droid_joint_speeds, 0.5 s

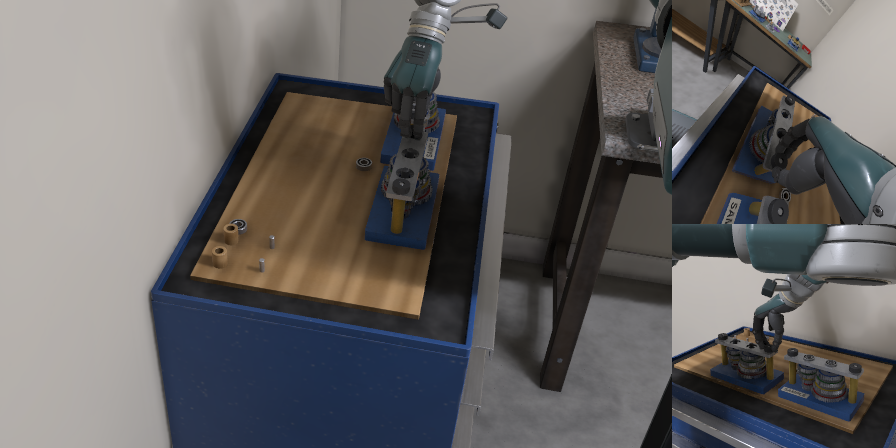R joints 90 76 -105 114 115 -50 -56, 421 -203 124, 0 2 -100, 17 99 2, 19, tips 14 30 124, 24 63 125, 6 64 125, -9 40 58, -21 40 52. Torso joints 863. Base. Camera 334 949 831, 14 -77 -62, -98 -21 3

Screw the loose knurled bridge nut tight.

[-0.04, 0.19, -0.04, 0.47, -1.51, 0.29, 2.26, 0.96, 0.003, 0.001, 0.000, 0.000, 0.000, 0.000, 0.000, 0.000, 0.000, -0.002, 0.003, -0.002, -0.001, 0.003, -0.003, 0.000, 0.000, 0.000, 0.000]
